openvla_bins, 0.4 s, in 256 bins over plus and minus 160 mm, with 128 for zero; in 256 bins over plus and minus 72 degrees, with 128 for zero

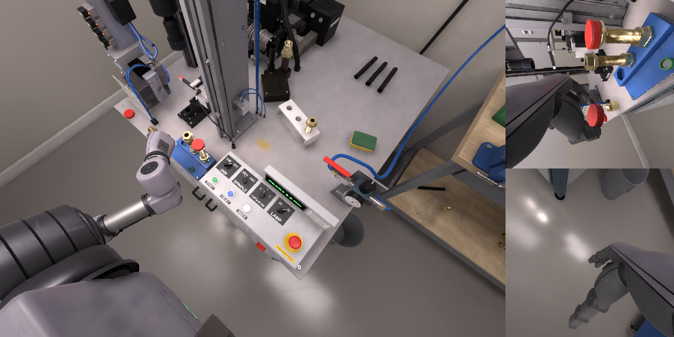R 221 796 808, -28 86 43, 51 -24 83, 96, tips 15 -12 123, 26 106 124, 5 106 125, -16 106 122, -40 102 103. L -330 -70 702, -71 -6 70, -40 85 -34, 24, tips 13 -19 124, 23 -72 126, 5 -44 66, -12 -42 59, -27 -39 54. Base. Head 40 68. Camera 1635, 0 -37 -93

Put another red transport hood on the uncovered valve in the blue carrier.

128 128 128 128 128 128 255 128 128 128 128 128 128 128 128 128 128 128 128 128 128 128 181 87 121 109 142 115 24 128 126 128 128 130 127 128 128 127 128 128 128 128 127 127 128 128 128 128 128
